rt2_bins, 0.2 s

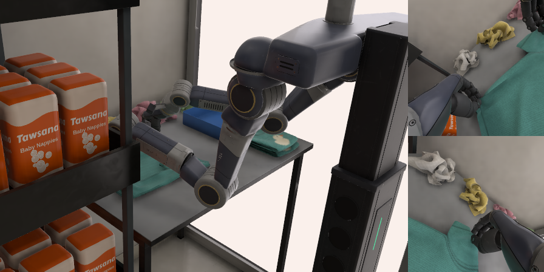R 637 55 841, 8 0 -100, 100 3 8, 0, tips 16 46 121, 21 58 125, 4 53 123, -12 52 122, -27 54 110. L 574 293 828, 8 0 -100, -100 0 -8, 0, tips 16 -44 122, 20 -58 125, 4 -55 125, -12 -52 122, -28 -54 109. Base. Camera -494 977 1560, 62 -65 -44, -70 -71 6

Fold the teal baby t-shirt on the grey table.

0 125 128 139 128 126 129 255 128 128 128 128 128 128 128 128 128 128 128 128 128 128 128 126 127 135 127 124 128 255 128 127 128 128 129 128 128 128 128 128 128 128 128 128 128 128 128 128
